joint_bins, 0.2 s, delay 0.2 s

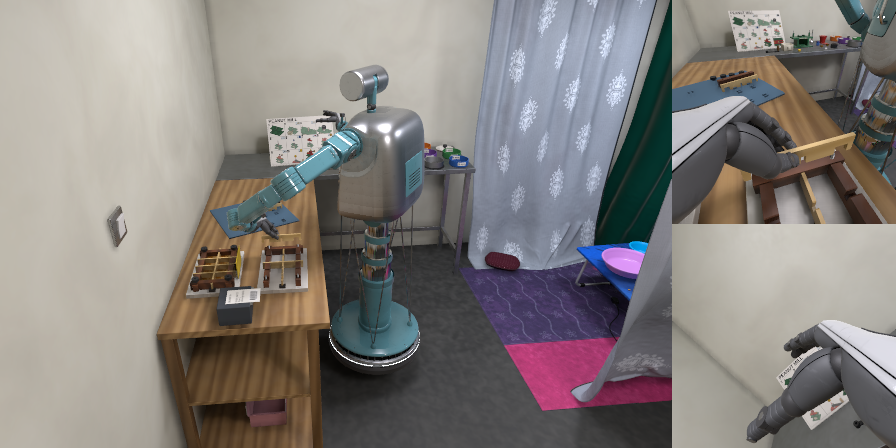R joints 6 13 1 138 -31 -51 119, 499 -326 402, 97 23 7, 22 -97 11, 96, tips 15 -12 123, 21 106 124, 4 106 125. L joints 31 84 -64 82 -34 71 110, 262 412 113, -50 -40 -77, -62 78 0, 1, tips 15 -39 124, 21 -55 125, 4 -56 125. Torso joints 370. Base. Camera -785 1673 1020, 46 -76 -47, -86 -51 -1

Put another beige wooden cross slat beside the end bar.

128 128 128 128 128 128 128 255 128 128 128 128 128 128 128 128 128 126 124 127 119 126 132 121 0 128 128 128 128 128 128 128 128 128 128 128 128 128
